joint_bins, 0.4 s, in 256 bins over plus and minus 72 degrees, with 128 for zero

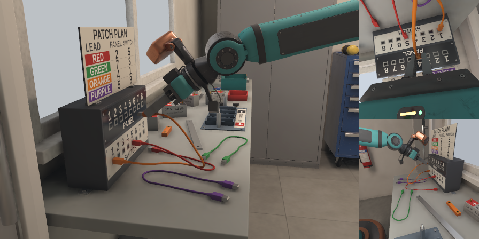R joints -2 -14 117 -11 25 14, 685 8 158, 79 -5 -61, 6 100 0, 14. Camera 526 750 349, 11 -95 -27, -99 -11 -2

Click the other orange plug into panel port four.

128 130 127 124 126 132 0
